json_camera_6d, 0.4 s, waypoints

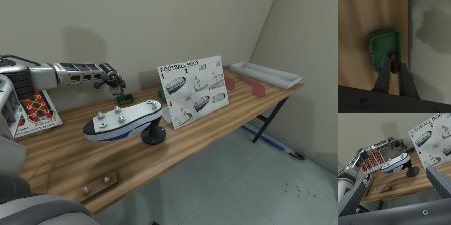R 280 24 112, -75 -27 60, 65 -13 75, 110. L -290 -125 715, -8 25 96, -12 -96 24, 16. Base. Camera 428, 0 -78 -62
{"right": {"position": [0.280, 0.024, 0.112], "rotation": [0.127, -0.953, -0.275, 0.645, -0.131, 0.753], "gripper": 0.110}, "left": {"position": [-0.290, -0.125, 0.715], "rotation": [-0.989, 0.095, -0.112, -0.119, -0.963, 0.241], "gripper": 0.016}, "base": [0.000, 0.000, 0.000]}

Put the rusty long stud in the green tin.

{"right": {"position": [0.280, 0.024, 0.112], "rotation": [0.127, -0.953, -0.275, 0.645, -0.131, 0.753], "gripper": 0.110}, "left": {"position": [-0.302, -0.125, 0.732], "rotation": [-0.994, 0.072, -0.079, -0.092, -0.956, 0.277], "gripper": 0.000}, "base": [0.000, 0.000, 0.000]}
